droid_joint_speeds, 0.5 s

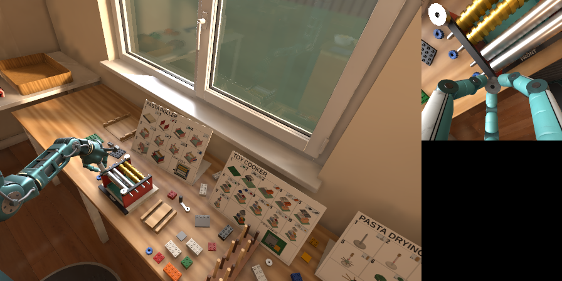R joints -48 -4 88 -14 -36 -162, 344 267 137, 13 10 -99, -78 -61 -17, 20, tips 0 -17 152, 17 10 151, -16 9 151. Torso joints 832. Base. Camera 286 -519 918, 49 59 -64, 82 -56 10

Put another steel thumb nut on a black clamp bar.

[-0.02, -0.01, 0.00, -0.02, 0.00, 0.03, 0.97, 0.000, 0.000, 0.000, 0.002, 0.000, 0.002, 0.000, 0.000, 0.000, 0.000, 0.000, 0.000, 0.000]
